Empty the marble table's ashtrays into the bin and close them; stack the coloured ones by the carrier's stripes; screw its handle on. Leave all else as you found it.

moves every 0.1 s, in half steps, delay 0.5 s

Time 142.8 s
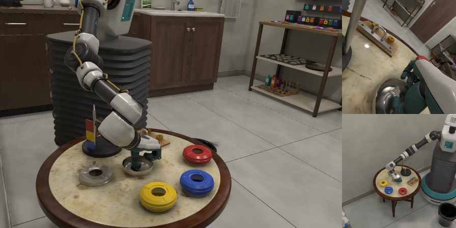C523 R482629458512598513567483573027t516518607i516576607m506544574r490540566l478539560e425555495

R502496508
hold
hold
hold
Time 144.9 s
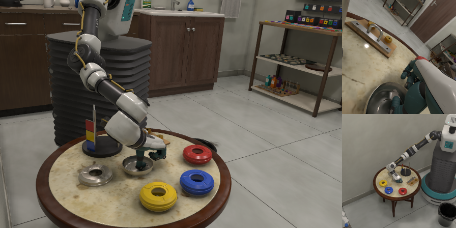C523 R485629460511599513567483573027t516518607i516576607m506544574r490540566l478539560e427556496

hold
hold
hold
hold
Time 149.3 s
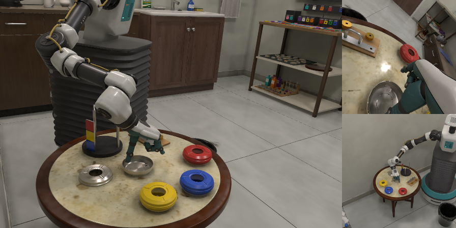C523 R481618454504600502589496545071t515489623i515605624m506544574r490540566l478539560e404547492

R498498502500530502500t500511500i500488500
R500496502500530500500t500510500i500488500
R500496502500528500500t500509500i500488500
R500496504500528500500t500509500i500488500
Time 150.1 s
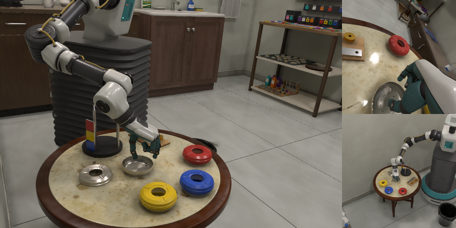C523 R481619454502600501599498510027t515516625i515574625m506544574r490540566l478539560e395542492

R500496504500528500500t500502499i500497499m500500501r500501500l501500500
R500496502500530500500t501510498i501493498m500500499r500500499l500500499
R498496502500530502500t499500501i499505502m500500501r500500501l500500501
R500496502500530502500t500502500i500498500
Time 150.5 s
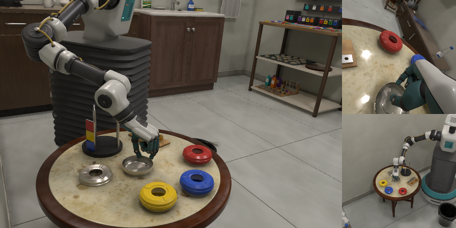C523 R481618454501600501599499489011t515528625i515564626m506544574r490540566l478539560e392542493

R500496502500528500500t500508497i501492497m500500497r500500498l500501498
R500496502500528500500t500499501i500503501m500500501r500500501l500500501
R498496502500530502500m500500501r500500501l500500501
R500496502498530502500l500500501
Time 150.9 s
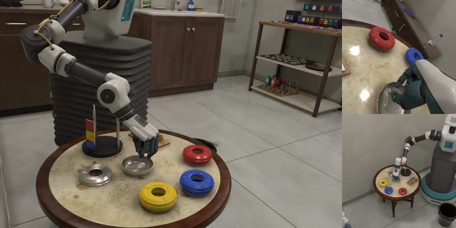C523 R482618454501600501596499472002t516533623i516556624m506544574r490541565l479539559e390545496

R500496504498528502500
R500496504500528500500t500499500
R498496502500530500500
R498496500500530502500
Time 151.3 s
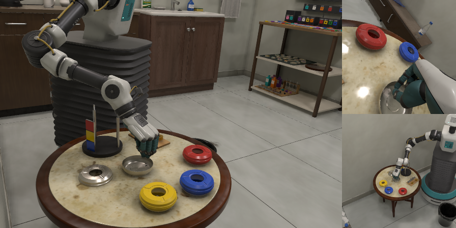C523 R482618454501600501587500450000t516539622i517552623m506544572r490540565l479540558e389549499

R500496502500528502500
R500496502500528502500
R498498502500524500500
R500502502500516500500
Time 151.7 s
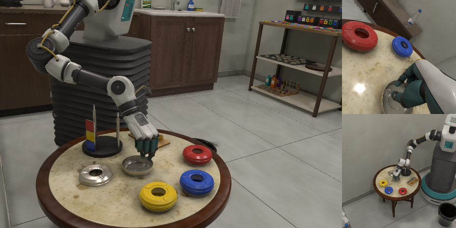C523 R482618454500600501574501433003t515534625i516560626m506544574r490540566l478540559e390555503

R500504502500508500500
hold
hold
R498496502
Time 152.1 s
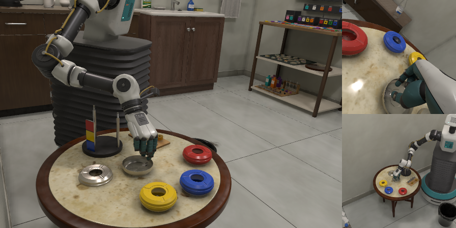C523 R482618454499600501559502419004t515533624i516560626m506544574r490540566l478540559e394561507

hold
R498498502
R498508504498502494500
R498520506496506490500
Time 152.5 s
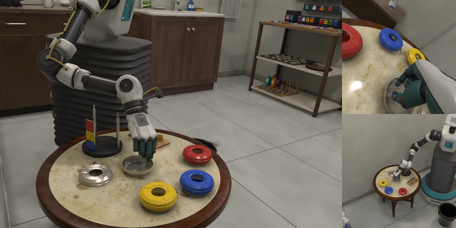C523 R482619454499600501552502415004t515533624i516560626m506544574r490540566l478540559e396564509

R498524506496506490500
R498520504498504492500
R498514502
R498508502
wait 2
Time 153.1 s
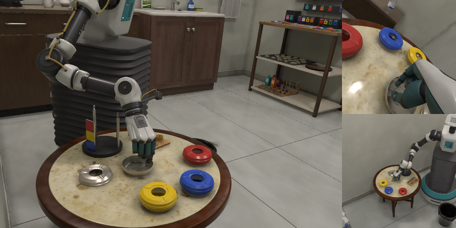C523 R481621455502600501551500414004t515533624i516560626m506544574r490540566l478540559e395565511

Rt500505500i500494500
hold
Ri501493500
R500498500t500504500i501493499
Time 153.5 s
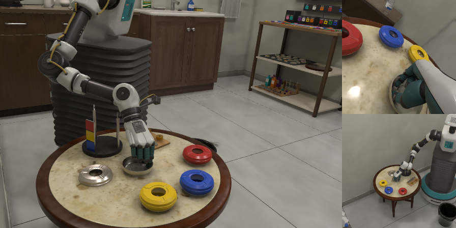C523 R482626455506600499549496413004t515533624i516560626m506544574r490540566l478540559e395567514

Rt500504500i501493499
Rt500504500i501494498
Rt500506500
Rt500507500
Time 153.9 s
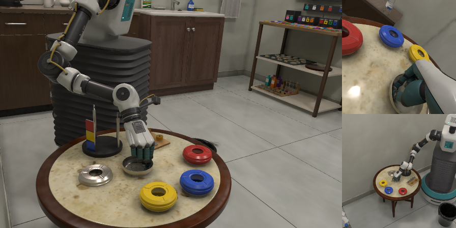C523 R481626455506600500549497413000t515537624i516556626m506544574r490540566l478540559e395567514

R498498502t501507497i501495498m500500499r500500499
Rt502513495i502489496m500500497r500500497l501500498
Rt502519493i503483493
Rm500500497r500500497l501500497
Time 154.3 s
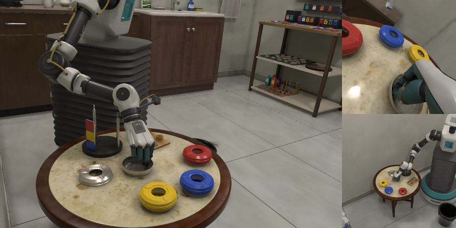C523 R482626455506600499549496413000t515539625i517551626m506544574r490540566l478540559e395567514

Rm500500497r500500497
Rm500500497l500500498
Rm500500497r500500497l500500498
Rm500500497r500500497l500500498
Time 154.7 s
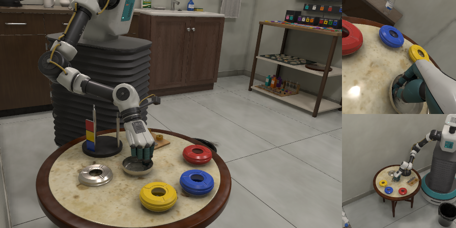C523 R481626455506600500549497413000t514541625i518550625m506544573r490540565l479540558e395567514

R498496502m500500497l500501498
R498490500m500500497r500501497l500501498
R498486500m500500497l500501498
R498484502l500501498
R498484502m500501498r499501498
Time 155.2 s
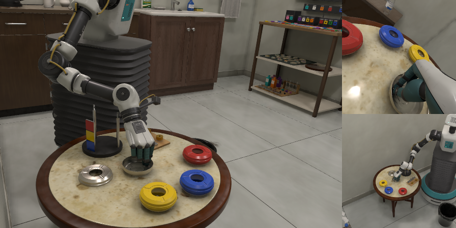C523 R481626455506600499549497413000t514542625i517551625m506544569r490540561l479540555e395567514

R498484500l500501499
R500486500r499501499
Rr500502499
hold
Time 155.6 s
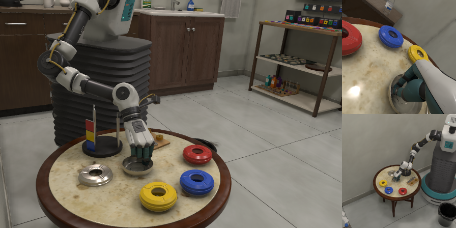C523 R481625455506600499549497413000t514542625i517551625m506544565r491541558l479541553e394566514

R498496502
hold
hold
R500492502
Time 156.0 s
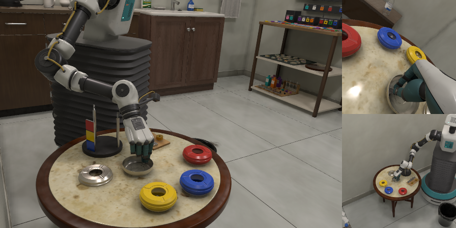C523 R481623455506600499549496413000t514542625i517551625m506545563r490542556l478542551e393565512

R500488504
R498486504
R498488504
R498488504
R500488504
hold
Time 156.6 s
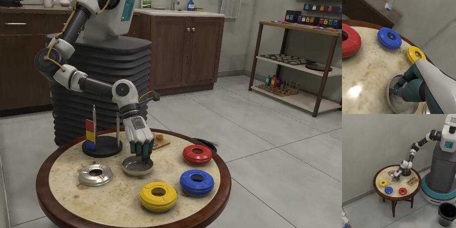C523 R481622455506600499549496413000t514542625i517551625m506545563r490543556l478542551e393565512

hold
hold
hold
R494496506502496502500
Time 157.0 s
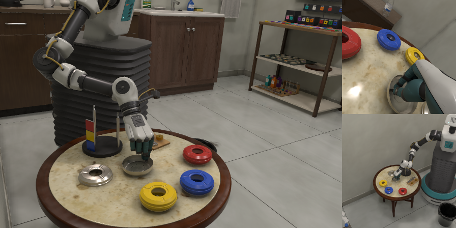C523 R481620455506600499549496413000t514542625i517551625m506545563r490543556l478542551e392563511

R490498512504492504500
R488498514504490506500
R486500514506490506500
R486500514506492506500
R488500512506492504500
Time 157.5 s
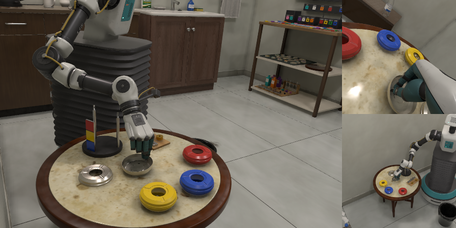C523 R481620456506600500549497413000t514542625i517551625m506545563r490543556l478542551e392563510

R494504510504492506500
R498506504502492506500
R500510502502494506500
R500510500502494504500
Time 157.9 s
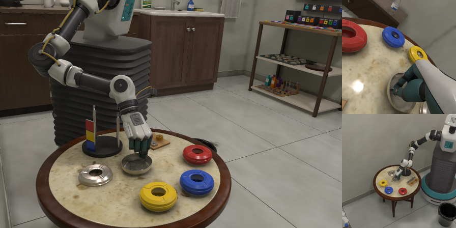C523 R478620458502600504555502417000t514542625i517551625m506545563r490543556l478542551e389560508

R502510500500494504500
R502508500500496504500
hold
R500498502
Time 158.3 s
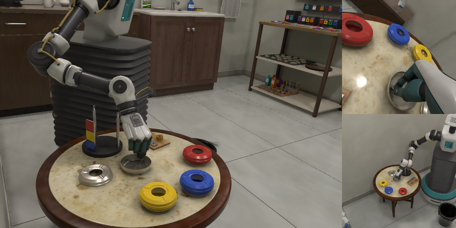C523 R477622460498600506559506420000t512542625i517550625m506545563r490543556l478542551e389559508

hold
hold
hold
hold
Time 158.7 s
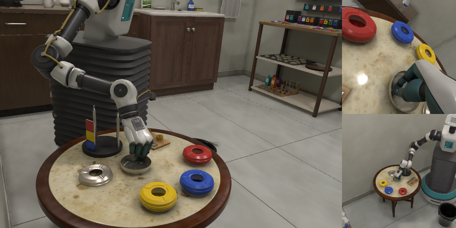C523 R477625459495600507562509422000t512542625i517550625m506545563r490543556l478542551e391561509

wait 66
Rt504511496i502489496m500500502r500499502l501499501
Rt503499498i500501499m500499507r500499504l501498505
Rt503490499i498510500m500499507r500496507
Rt503490499i498512500m500500506r500498505
Rm500500506r500499503
Rm500500502r500500502l500500502
Rt500498501m500500502r500500502
Rm500500501r500500502
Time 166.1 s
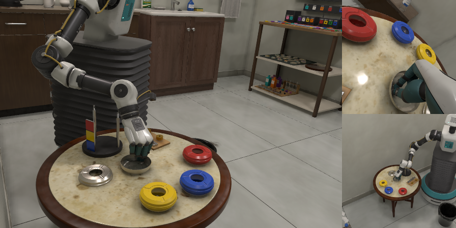C523 R477625459494600507562509422000t513540624i517551625m506544567r490542558l479540554e392562509

Rr500500502l500500502
Rr500500502
R498486500
R498476500l500499501
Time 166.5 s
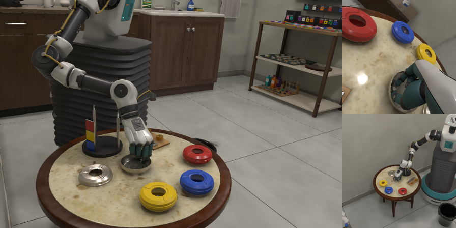C523 R477625459494600507562509422006t515532624i515562625m506544573r490540563l479540557e392562509

R500468502
R500466504
R500468502
R500472500l501500500
R500482502
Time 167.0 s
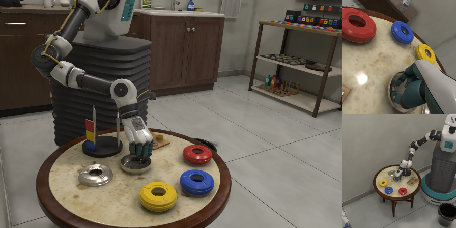C523 R477623459494600507562509422007t515531625i515563625m506544574r490540566l478540559e391561509

R498490502
hold
hold
hold
